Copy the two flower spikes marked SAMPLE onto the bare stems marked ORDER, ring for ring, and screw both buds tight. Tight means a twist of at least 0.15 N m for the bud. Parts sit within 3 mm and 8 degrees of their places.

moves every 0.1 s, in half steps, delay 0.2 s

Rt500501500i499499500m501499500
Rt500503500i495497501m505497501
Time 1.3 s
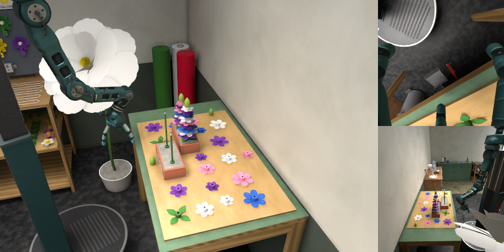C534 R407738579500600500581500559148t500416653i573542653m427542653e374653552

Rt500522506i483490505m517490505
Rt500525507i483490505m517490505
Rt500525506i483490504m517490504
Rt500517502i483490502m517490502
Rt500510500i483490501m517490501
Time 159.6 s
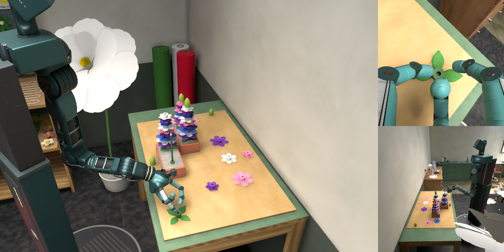C534 R484736458555569453424517438032t500478644i525515653m519489599e380706503

hold
R502498500
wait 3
R500518500
R498534500
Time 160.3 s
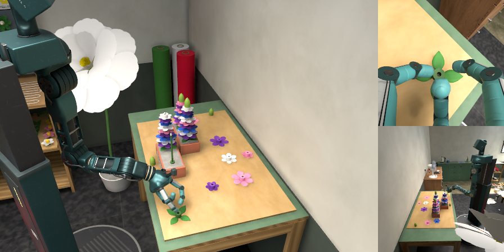C534 R484736458555569453424517438032t500478644i525515653m519489599e380706503

R498544500
R498538498
R500524500
R500508500
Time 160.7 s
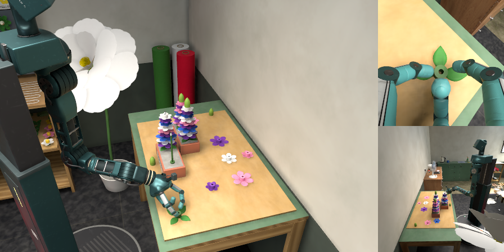C534 R484742458555569453424517438032t500478644i525515653m519489599e379706503

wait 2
Rt500502500i496498501
hold
R500500500i496498501
Ri496498501
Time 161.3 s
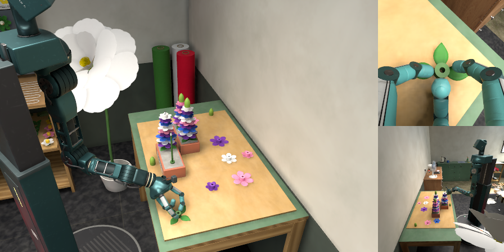C534 R484744458555569453424517438031t500478644i525514653m519489599e379706503

Ri496498501
Ri496498501
Ri496498501
Ri496497500
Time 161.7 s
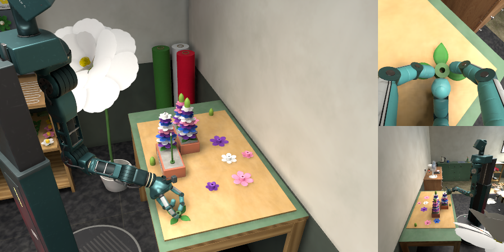C534 R484744458555569453424517438027t500480644i521512654m519489599e379706503

Rt500500499i496498501
Ri495497500
Rt500499499
Rt500499499i494497499
hold
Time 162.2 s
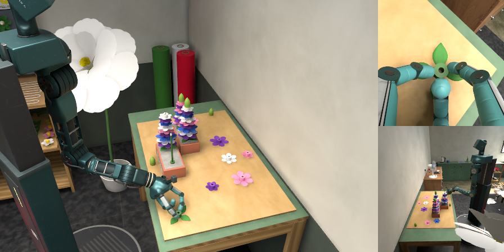C534 R484744458555569453424517438025t500480644i518510656m519489599e379706503

Rt500502498
Rt500504498
R500502500
hold
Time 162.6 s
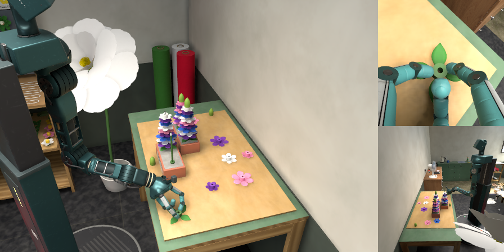C534 R484744458555569453424517438024t500478643i515509657m519489599e379706503

hold
R501478504500498500500t500501502
R504450511502492500500t500502501
R506416528504482499500t500503500
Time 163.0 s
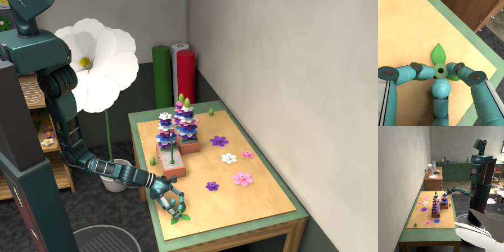C534 R484744458555569453424517438023t500480642i516509657m519489599e379706503

R503398544506472499500t500505498
R498388561507460497500
R493390574505450497500t500503498
R491392584503444496500
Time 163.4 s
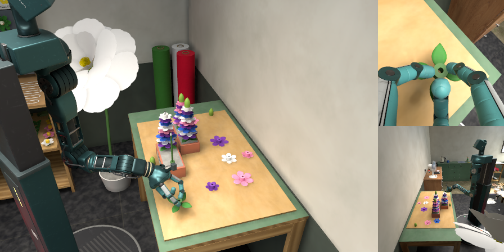C534 R485729464560570461432519429023t500481644i516509657m519489599e380706502

R488394585499442496500
R487394585497442495500
R488396589496440497500
R488404596496440499500
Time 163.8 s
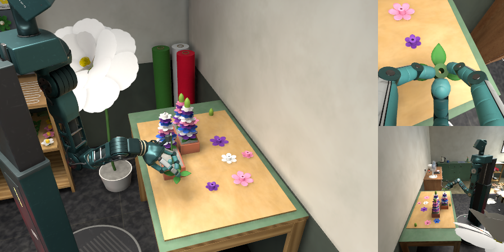C534 R483707481572569487463522410023t500481643i516509657m519489599e386706499

R487416602496438499500
R486442607498440498500
R484468605500444498500
R485498581500460498500
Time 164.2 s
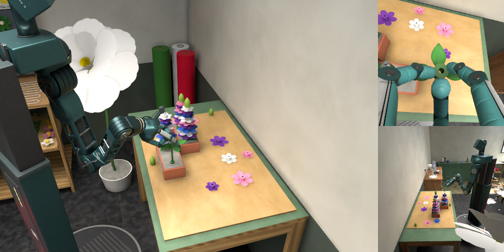C534 R480687501572567515503519402023t500481643i516509657m519489599e402703492

R489518551502476498500
R495520524502488500500
hold
hold
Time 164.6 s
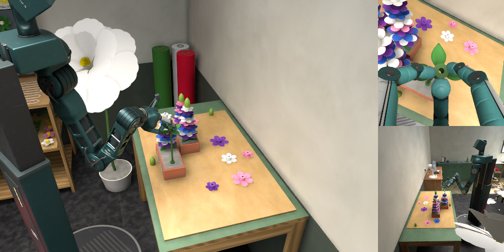C534 R477685518566567535532518407023t500481643i516509657m519489599e407702494

hold
hold
R500502500503500505500
R500506498507500507500
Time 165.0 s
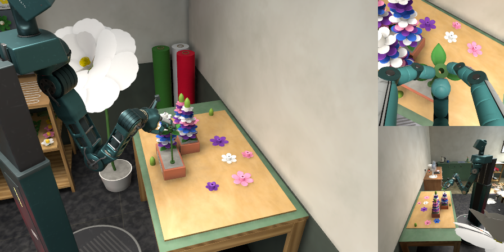C534 R477686519565567537534518408023t500481643i516509657m519489599e406702494

R500510498505500507500
R500512498
R500514500
R500516500
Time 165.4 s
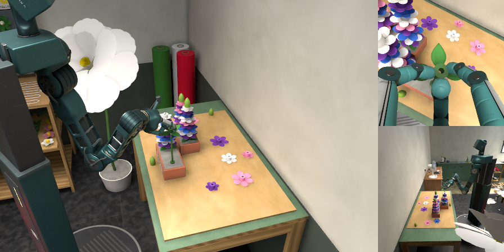C534 R477687519562568539533522408023t500481643i516509657m519489599e406702493

hold
R500504500
R500500500
hold
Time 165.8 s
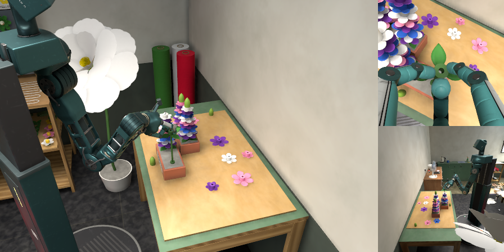C534 R477690519562568539533523408023t500481643i516509657m519489599e404703494

hold
R500502500
R500504500
R500508500
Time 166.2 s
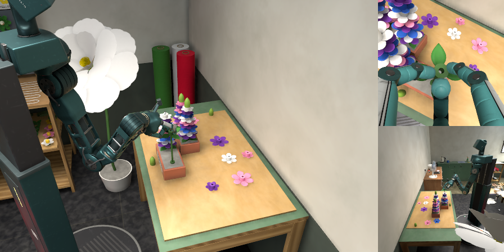C534 R477690519562568539533522408023t500481643i516509657m519489599e404703494

R500510500
R500512500
R500512500
R500510500
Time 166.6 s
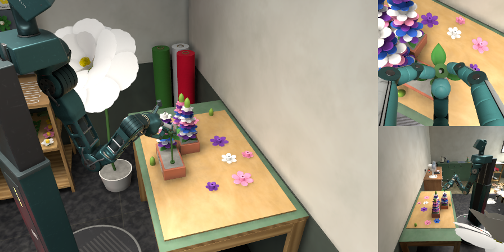C534 R477692519562568539533522408023t500481643i516509657m519489599e403703495

R500508500
hold
hold
hold
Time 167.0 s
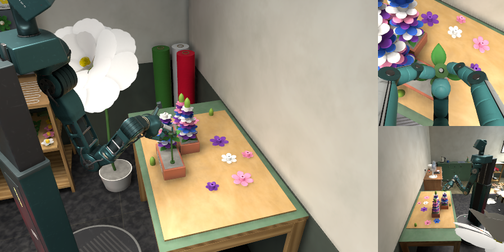C534 R477694519562568539533522408023t500481643i516509657m519489599e402704495

R500524500
R500552500498500498500
R500582500
R500598500497500495500
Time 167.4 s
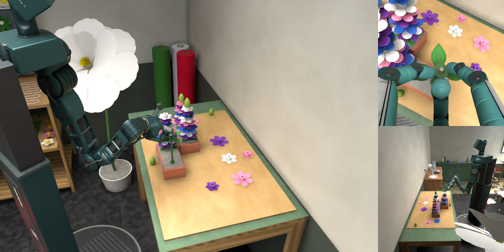C534 R477697519562568539533522408023t500481643i516509657m519489599e400704495

R500608500
R500604500496500497500
R500584500498500498500
R500558500498500498500
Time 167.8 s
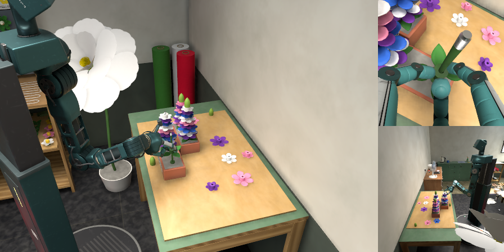C534 R477717519564567538534520408023t500481643i516509657m519489599e389706499

R498530500
hold
R500500500
hold
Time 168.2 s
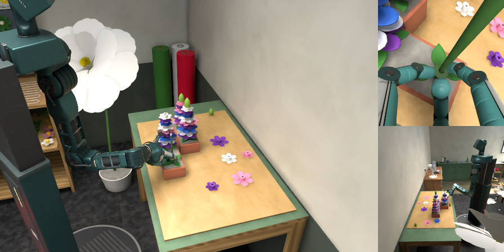C534 R477728519565567537534519408023t500481643i516509657m519489599e384706501

Rt500494502i504502500
Rt500492502
Rt500493501i504502500
Rt500498500i504502500
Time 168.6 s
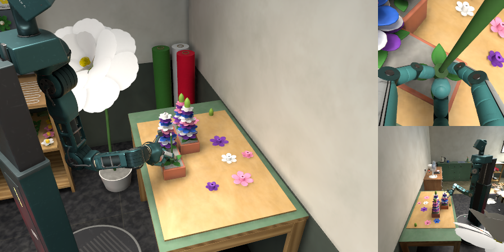C534 R477728519565567537534519408024t500480643i517510657m519489599e384706501

Rt500503500i504502500
Rt500504500i504502499
Ri504502499
Ri504502499
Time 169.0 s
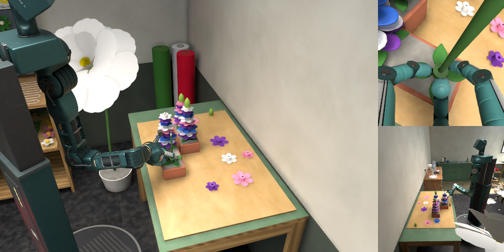C534 R477728519565567537534519408031t500476645i522513657m519489599e384706501

Ri504502499
Ri504502499
hold
Ri501501499
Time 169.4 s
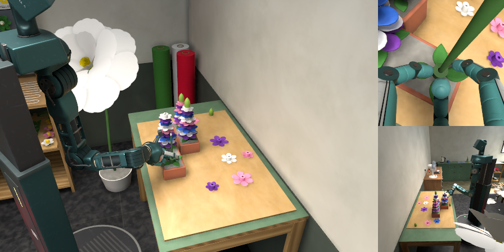C534 R477728519565567537534519408032t500478644i526515656m519489599e384706501

Ri499500498
R498498498
R495484487i498499498
R492470472
R504458450500504500500
R524454432500506502500
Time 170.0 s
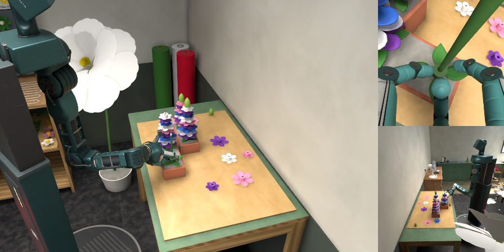C534 R476727518565567537534519408033t500478645i526515653m519489599e384706501

R560462427500512502500
R589478435500516502500
R609490455500522502500
R619498476498528502500
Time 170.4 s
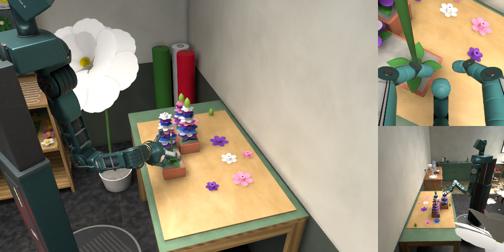C534 R482718505566567534530519406032t500478645i525515653m519489599e393705496

R622508494498530502500
R621518507500530502500
R622526515500530502500
R620526521500530500500
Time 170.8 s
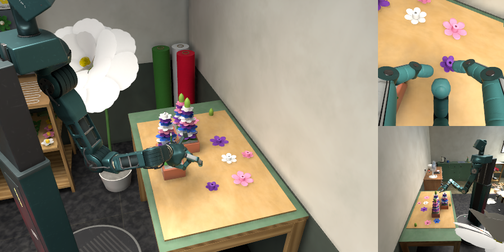C534 R503717498569568524515519403032t500478645i525515653m519489599e409701491

R619526527500530500500
R616524532500532500500
R608522532498534500500
R594520530496532499500
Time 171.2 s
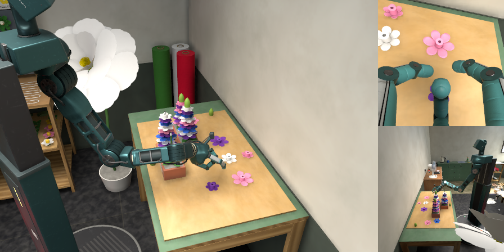C534 R531723501571570507491519402032t500478645i525515653m519489599e424695493

R572514525496526497500
R549510518498520498500
R525506509498512498500
hold
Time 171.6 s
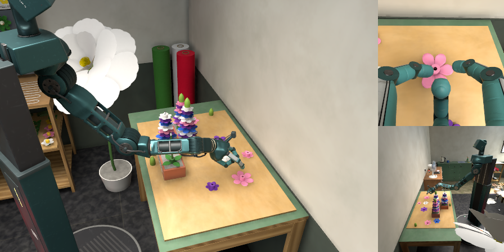C534 R549726506571570492472518406032t500478645i525515653m519489599e439685499

hold
R498502500500500500500
hold
R500512500e500510500
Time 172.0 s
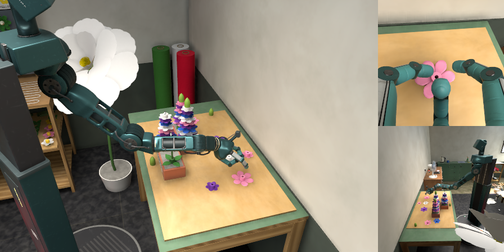C534 R554727508571569486466517408032t500478645i525515653m519489599e441683500

R500526500e500526500
R500540500e500540500
R500540500e500542500
R500530500e500532500
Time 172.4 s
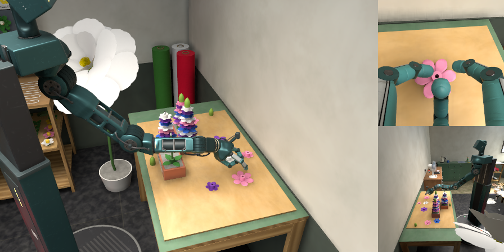C534 R554730508571569486466517408032t500478645i525515653m519489599e441685500

Re500516500
hold
hold
hold
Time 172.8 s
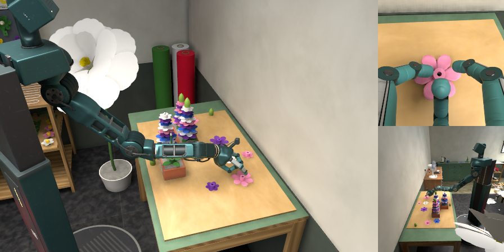C534 R554736508571569486466517408032t500478645i525515653m519489599e441691500

R500504500
R500518500
R500534498
R500542498
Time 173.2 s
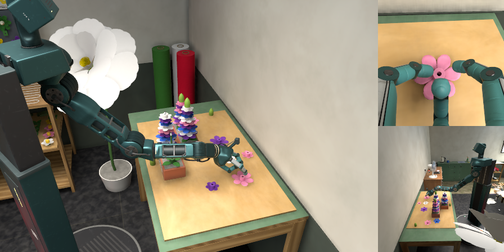C534 R554736507571569486466517408032t500478645i525515653m519489599e441691500

R500538498
R500522500
hold
hold
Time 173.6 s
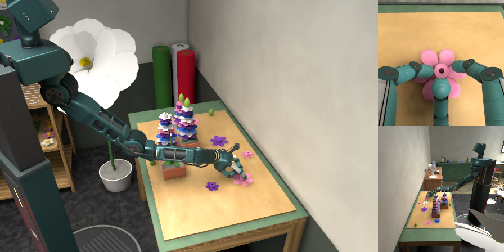C534 R554744507571569486466517408032t500478645i525515653m519489599e443689500

hold
hold
Rt500502500i496497501
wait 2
Ri496498501
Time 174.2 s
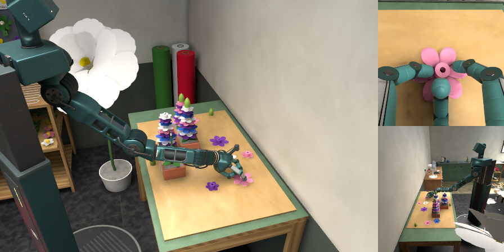C534 R554744507571569486466517408031t500478645i525514653m519489599e444689500

Ri496498501
Ri496498501
Ri496498501
Ri496498500
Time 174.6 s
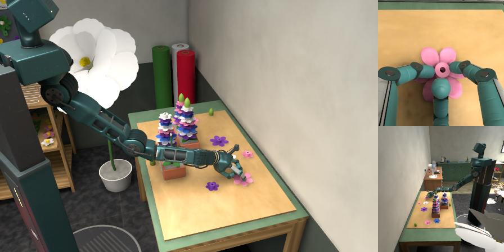C534 R554744507571569486466517408027t500480645i521512654m519489599e444689500

Ri495497500
Rt500501499i495497500
Ri495497500
Rt500500499i493496498
